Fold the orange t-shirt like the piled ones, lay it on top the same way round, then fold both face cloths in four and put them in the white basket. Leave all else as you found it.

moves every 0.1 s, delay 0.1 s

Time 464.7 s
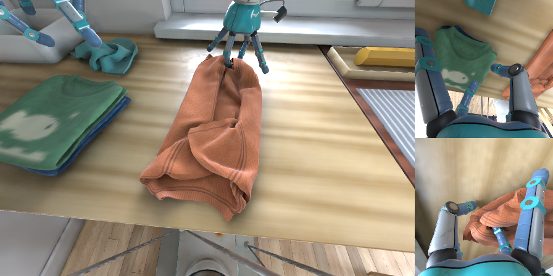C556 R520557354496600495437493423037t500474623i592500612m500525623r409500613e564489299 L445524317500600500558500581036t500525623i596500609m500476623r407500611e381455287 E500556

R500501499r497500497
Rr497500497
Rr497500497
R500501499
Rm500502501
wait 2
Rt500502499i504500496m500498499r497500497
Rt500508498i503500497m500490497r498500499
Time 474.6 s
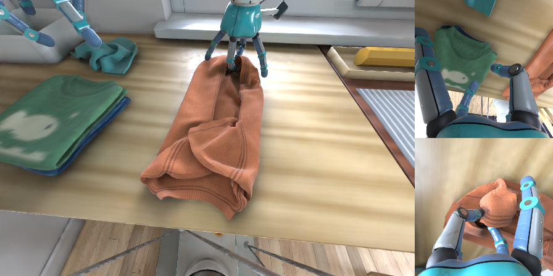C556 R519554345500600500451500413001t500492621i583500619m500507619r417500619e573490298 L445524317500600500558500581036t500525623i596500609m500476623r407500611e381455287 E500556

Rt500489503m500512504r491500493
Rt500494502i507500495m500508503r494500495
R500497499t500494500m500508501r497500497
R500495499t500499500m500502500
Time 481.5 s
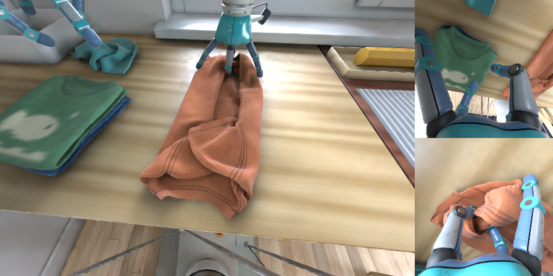C556 R516558345500600498477498403000t500491619i581500619m500503616r416500618e568492298 L445524317500600500558500581036t500525623i596500609m500476623r407500611e381455287 E500556

R500503497t500506498i504500498m500498500r498500499
R500503496499500500500t500500502i511500493m500504504r490500494
R500502496t500497502i514500490m500508505r487500491
R500502496t500501501i511500491m500503502r489500491
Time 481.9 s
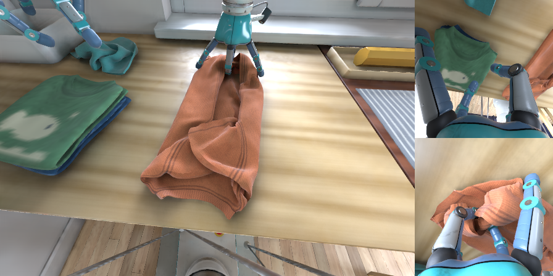C556 R515558345500600498477498403001t500491621i587500616m500505620r413500616e568491298 L445524317500600500558500581036t500525623i596500609m500476623r407500611e381456287 E500556

R500502496t500507497i503500497m500492495r497500497
Rt500514492i496500503m500482487r501500501
R500502497t500521485m500472476r503500502
R500501497t500523481i495500504m500468470r503500502
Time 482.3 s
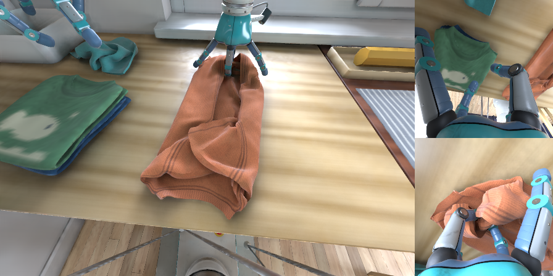C556 R515558344500600497477498403000t500494620i591500613m500506620r410500614e569492298 L445524317500600500558500581036t500525623i596500609m500476623r407500611e381456287 E500556

R500501496t500524480i494500504m500468468r504500503
Ri494500504r506500504
Ri494500503
R500502498i494500503r503500502
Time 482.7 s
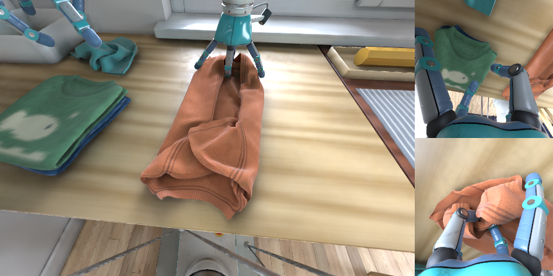C556 R515558343500600497477497403000t500495620i584500617m500506619r415500617e569492298 L445524317500600500558500581036t500525623i596500609m500476623r407500611e381455287 E500556

Ri494500503m500468469r503500502
Ri495500503r503500502
Ri496500502r502500501
Ri497500502
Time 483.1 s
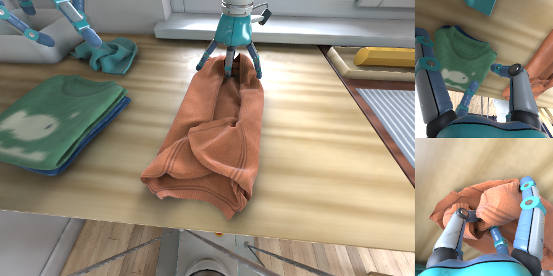C556 R515558343500600497477497403000t500495620i578500621m500506619r418500619e569492298 L445524317500600500558500581036t500525623i596500609m500476623r407500611e381455287 E500556

hold
Rr501500501
Rr502500501
Ri499500500r501500500
Rr499500499
Rr501500500
R500498499r503500501
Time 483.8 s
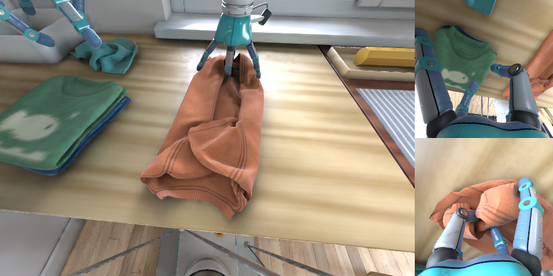C556 R515558343500600497477497403000t500495620i576500621m500506619r419500619e569492298 L445524317500600500558500581036t500525623i596500609m500476623r407500611e381456287 E500556

R500496498r504500502
R499493498501500500500r504500502
R499489497502500500500
R499484496i499500500
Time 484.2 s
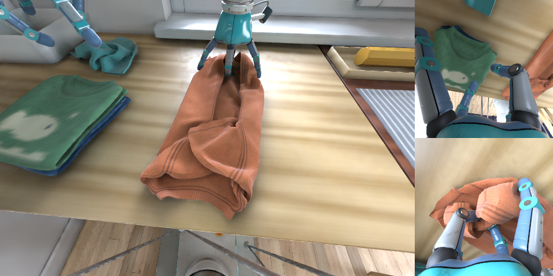C556 R515556343500600498477498403000t500495620i576500622m500506619r423500621e570491298 L445524317500600500558500581036t500525623i596500609m500476623r407500611e381455287 E500556

R499481494501500500500
R498480492r501500500
R498480490
R498482489
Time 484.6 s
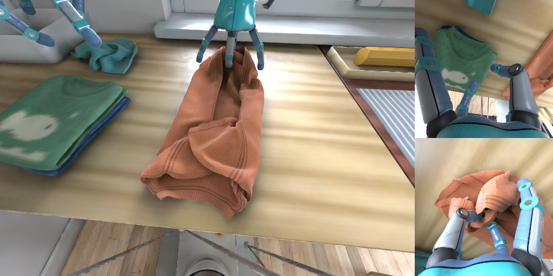C556 R514549340500600499477499403000t500495620i575500622m500506619r424500622e573489299 L445524317500600500558500581036t500525623i596500609m500476623r407500611e381455287 E500556

R497484488
R498487489
R498490490
R499493493
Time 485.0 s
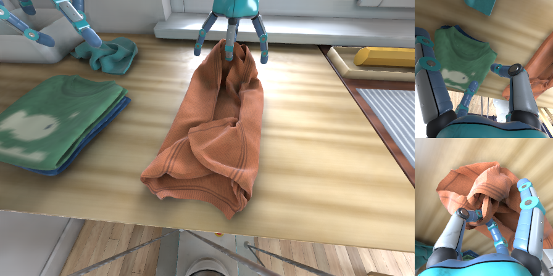C556 R513543336500600499477499403000t500495620i575500622m500506619r425500622e575487299 L445524317500600500558500581036t500525623i596500609m500476623r407500611e381455287 E500556

R500495496
hold
R500499499
hold
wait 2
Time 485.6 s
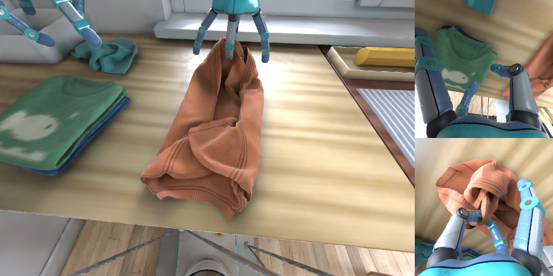C556 R513542335500600499477499403000t500495620i575500622m500506619r425500622e576486299 L445524317500600500558500581036t500525623i596500609m500476623r407500611e381455287 E500556

hold
R500499500
hold
R500499499501500500500
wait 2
